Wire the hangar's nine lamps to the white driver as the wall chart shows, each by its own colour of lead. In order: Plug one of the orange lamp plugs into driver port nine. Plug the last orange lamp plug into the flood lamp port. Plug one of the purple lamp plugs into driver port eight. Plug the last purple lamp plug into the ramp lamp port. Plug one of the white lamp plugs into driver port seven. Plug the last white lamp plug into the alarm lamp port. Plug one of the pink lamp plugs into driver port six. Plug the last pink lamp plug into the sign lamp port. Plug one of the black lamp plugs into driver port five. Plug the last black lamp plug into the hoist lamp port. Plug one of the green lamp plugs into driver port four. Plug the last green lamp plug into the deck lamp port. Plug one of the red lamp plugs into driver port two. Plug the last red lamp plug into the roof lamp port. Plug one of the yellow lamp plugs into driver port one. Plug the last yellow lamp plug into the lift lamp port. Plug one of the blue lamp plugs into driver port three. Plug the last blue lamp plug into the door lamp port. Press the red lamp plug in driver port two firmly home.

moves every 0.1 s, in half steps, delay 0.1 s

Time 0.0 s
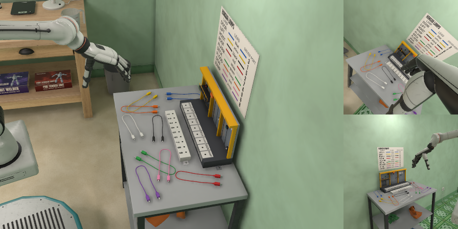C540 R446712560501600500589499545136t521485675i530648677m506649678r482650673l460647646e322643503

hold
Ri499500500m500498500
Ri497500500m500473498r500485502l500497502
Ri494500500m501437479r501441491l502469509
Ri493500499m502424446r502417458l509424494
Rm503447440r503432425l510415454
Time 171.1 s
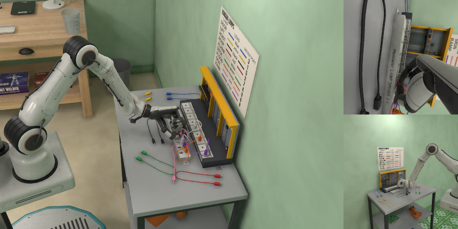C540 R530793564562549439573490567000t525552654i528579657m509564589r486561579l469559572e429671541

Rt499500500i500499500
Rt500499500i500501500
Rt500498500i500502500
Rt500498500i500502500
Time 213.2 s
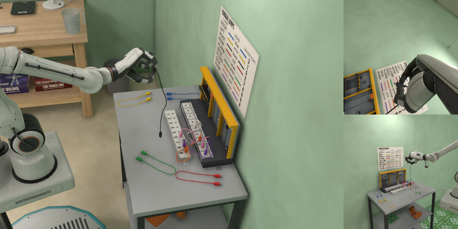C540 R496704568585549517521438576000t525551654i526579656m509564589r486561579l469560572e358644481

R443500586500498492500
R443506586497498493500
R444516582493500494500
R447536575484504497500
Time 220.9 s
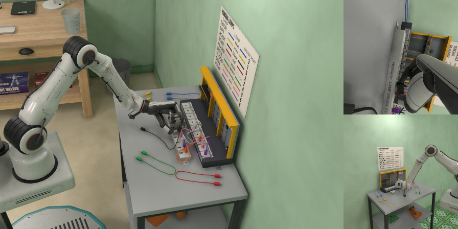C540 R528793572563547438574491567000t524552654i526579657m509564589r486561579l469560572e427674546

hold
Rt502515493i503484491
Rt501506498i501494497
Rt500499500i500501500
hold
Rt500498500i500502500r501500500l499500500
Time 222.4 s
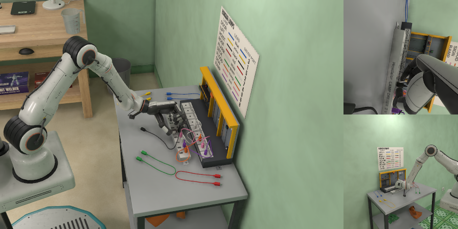C540 R527793572563547438574491567010t524544655i525590657m509561604r486558591l469557582e427674546

R470472526500492498500m500501502l501499502
R452466543502488498500r500499502
R440470553502484500500l501499502
R447480538508480500500
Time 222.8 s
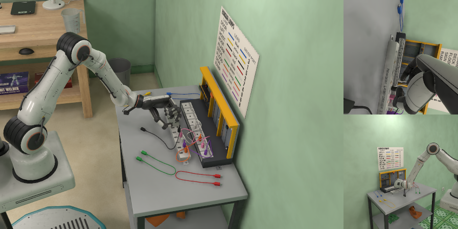C540 R518787582568547444567489574010t524544655i525590657m509562605r486557594l470556584e420668546

R464490515519478498500
R478496497526478501500
R484500488530480504500
R484502486533482509500
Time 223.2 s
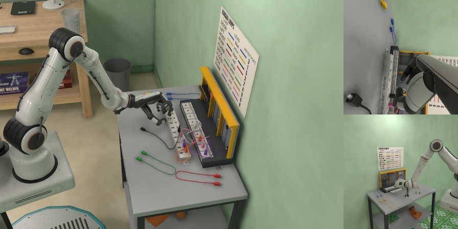C540 R513786585576554462555478580010t524544655i525590657m509562605r486557594l470555585e417664542

R486502487532482511500
R489502485532484513500
R489504485531486517500
R488502487531486519500
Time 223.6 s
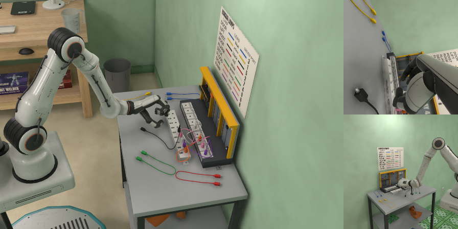C540 R510787585574566486547463580010t524544655i525590657m509562605r486557594l470555585e419660534

R488502487530488521500
R490502488528490520500
R490502488528490522500
R488502487528490524500
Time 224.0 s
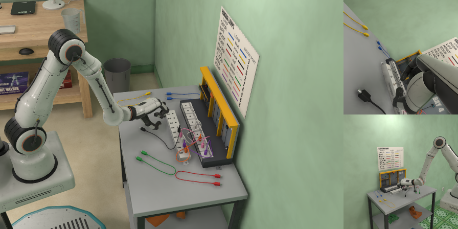C540 R506788584562577511547452574010t524544655i525590657m509562605r486557594l470555585e422657525

R490502488527490526500
R490500490525490528500
R492500490523490527500
R490500490522490529500
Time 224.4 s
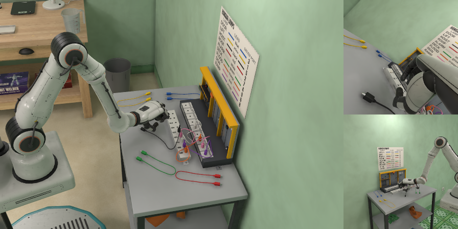C540 R503789583545584530551448569010t524544655i525590657m509562605r486557594l470555585e426656518

R490502490522488531500
R490502490518488530500
R490502490516488532500
R488502491511488533500
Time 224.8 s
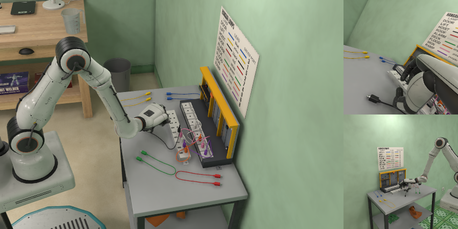C540 R499790582521587545556451567010t524544655i525590657m509562605r486557594l470555585e430658513

R488504491509486533500
R488502491505486534500
R490500492501484533500
R488500491497484532500
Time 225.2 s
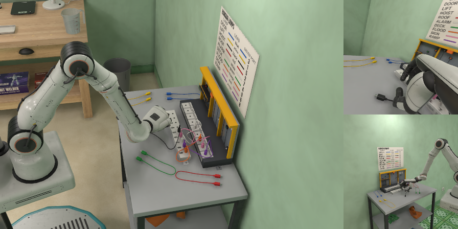C540 R495791581494587550560463571010t524544655i525590657m509562605r486557594l470555585e434660509

R488502491491484531500
R487502493486484528500
R487500493484484525500
R487500495483486521500
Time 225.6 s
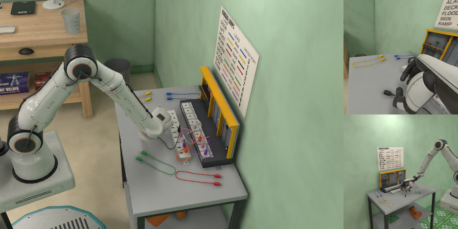C540 R491792579472587541557480580010t524544655i525590657m509562605r486557594l470555585e436661509

R489500496483490515500
R491498496483492511500
R495496497486494507500
R496498499491496504500
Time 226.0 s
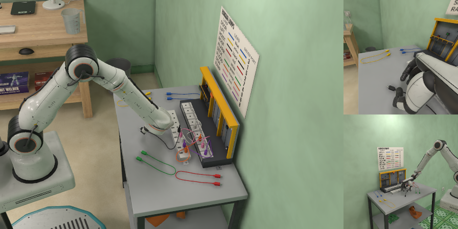C540 R488793578459587528552497585010t524544655i525590657m509562605r486557594l470555585e437662510

R498498500
hold
hold
R486510509500506498500
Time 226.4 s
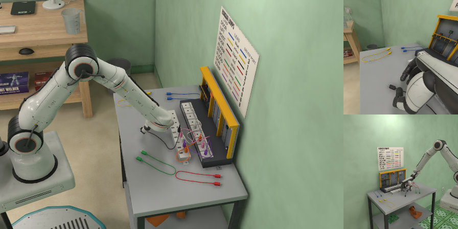C540 R488793578458587525551500586010t524544655i525590657m509562605r486557594l470555585e436662511

R471524520500510498500
R469532520500510500500
R479534514500508500500
R487532505
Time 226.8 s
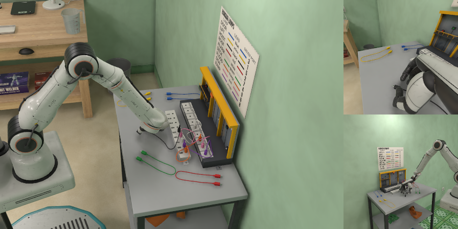C540 R483799582460587528557500582010t524544655i525590657m509562605r486557594l470555585e436662513

R491526502
R496516501
R498510500
hold
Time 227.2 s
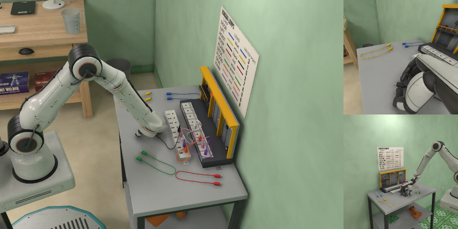C540 R482803583460587528557499582010t524544655i525590657m509562605r486557594l470555585e438665515

Ri500499500
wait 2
Rt500504500i501495500
hold
Ri500495500
Rt499503500i500495500
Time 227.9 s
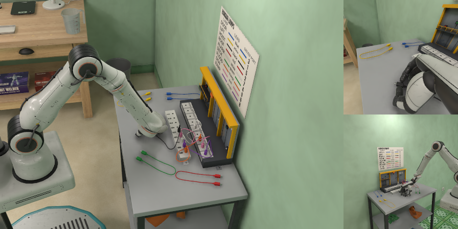C540 R482804582460587528558500582005t525547655i526585657m509562606r486557594l470555585e438665515

Ri500495500
Rt499503500i500495500
Rt499503500i500495500
Rt499499500i500499500
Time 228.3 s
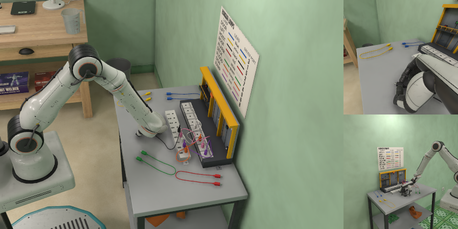C540 R482804582460587528558500582001t525549655i526581657m509562606r486557594l470555585e438665515

Rt500504498i501495497m500500498r500500498l500500498
Rt501510495i502490494m500499495r500500496l501500496
Rt502514493i503487492r500500496
Rt501511495i502490494m500500495r500500496l501501496
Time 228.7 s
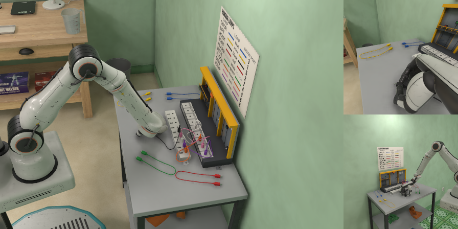C540 R482804582460587528558500582000t525550654i526578656m509561602r486557591l470555582e438665515

Rt500508498i501493497m500500495r500500496l501501496
Rt500506499i500494498r500500496
Rm500500496r500501496l500501497
Rt500507497i501493496m500500496r499501496l500501497
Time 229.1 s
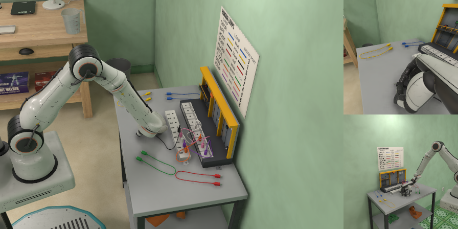C540 R482804582460587528558500582000t525551654i526579656m509561597r487557587l471556578e438665515

Rt501509496i502491495m500500496r499501496l500501497
Rt501510495i502490494m500501496r499501497l500501497
Rt501512495i502489494r500502497l500501498
Rt501511496m500502498l500501498
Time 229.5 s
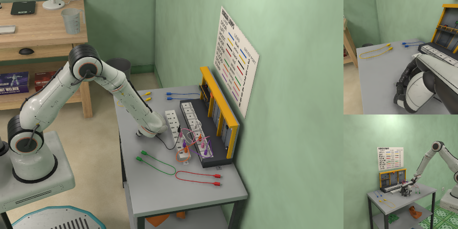C540 R482804582460587528558500582000t525551654i526579656m509562592r486558582l470558574e438665515

Rt501509497i502491496m500502498r500502498l500501499
Rt501510496i502490495r499502499
Rt501512495i502489494r499502499
R500486500501502496500t501514494i502487493
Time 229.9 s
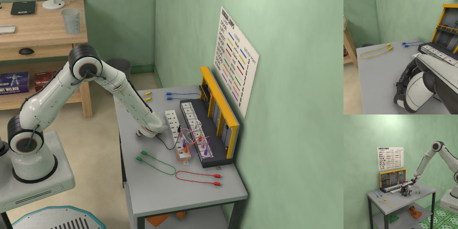C540 R482804582460587528558500582000t525551654i526579656m509564589r486560580l469559572e438665515

R502462500504502493500
R508452502509502486500t502512494i503488493
R518468504513504478500t501508496i502491495
R527482508514508474500t502509496i502490495
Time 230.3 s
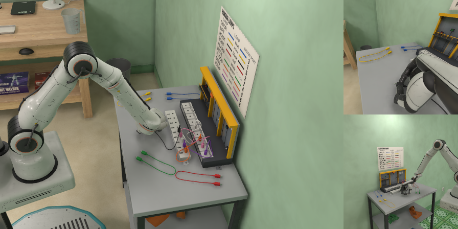C540 R484798583466589532559494581000t525551654i526579657m509564589r486561579l469559572e434661513

R531486509514510470500t501511496i501489494
R531484509511510468500t502512495i502488493
R529486510507510467500t502514494i503486492
R529486510503510466500
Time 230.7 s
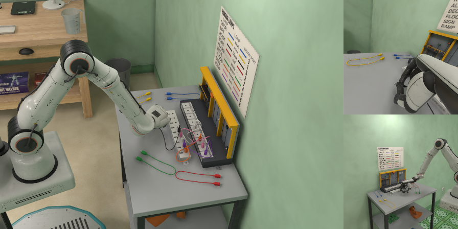C540 R493793586492590542560471575000t525551654i526579657m509564589r486561579l469559572e432659513

R529486508499510465500
R529486510495510464500
R527486510493510466500
R527486510491508465500
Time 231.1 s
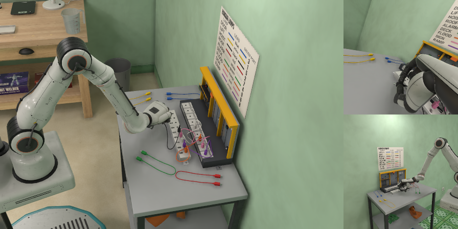C540 R501791588518590540556457571000t525552654i528579657m509564589r486561579l469559572e429657516

R527486510489508467500
R526486512486510468500
R526486512484510468500
R527488510482510470500
